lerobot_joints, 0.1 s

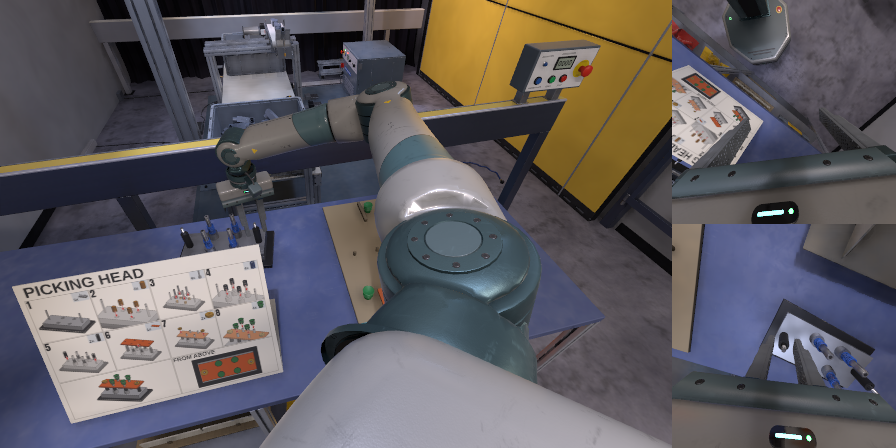R joints 76 66 -94 90 -96 73 -118, 577 -514 95, 0 0 -100, 61 79 0, 35. L joints 85 35 -63 120 -81 113 -94, 498 154 366, 0 0 -100, 0 100 0, 128. Torso joints 814. Base. Head -62 45. Camera 94 -74 722, 33 -63 -70, -89 -46 0
{"right_j1.pos": 75.7, "right_j2.pos": 66.1, "right_j3.pos": -93.7, "right_j4.pos": 89.9, "right_j5.pos": -96.2, "right_j6.pos": 72.9, "right_j7.pos": -117.6, "right_grip.pos": 27, "left_j1.pos": 84.7, "left_j2.pos": 34.8, "left_j3.pos": -62.6, "left_j4.pos": 119.8, "left_j5.pos": -81.5, "left_j6.pos": 113.2, "left_j7.pos": -94.3, "left_grip.pos": 100, "t1.pos": 813.7, "forward.pos": 0.0, "left.pos": 0.0, "turn_left.pos": 0.0, "pan.pos": -62.4, "tilt.pos": 44.6}

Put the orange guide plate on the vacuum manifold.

{"right_j1.pos": 81.4, "right_j2.pos": 68.9, "right_j3.pos": -93.1, "right_j4.pos": 94.1, "right_j5.pos": -94.1, "right_j6.pos": 78.8, "right_j7.pos": -115.3, "right_grip.pos": 27, "left_j1.pos": 84.7, "left_j2.pos": 34.8, "left_j3.pos": -62.6, "left_j4.pos": 119.9, "left_j5.pos": -81.4, "left_j6.pos": 113.2, "left_j7.pos": -94.2, "left_grip.pos": 100, "t1.pos": 813.8, "forward.pos": 0.0, "left.pos": 0.0, "turn_left.pos": 0.0, "pan.pos": -62.3, "tilt.pos": 44.6}
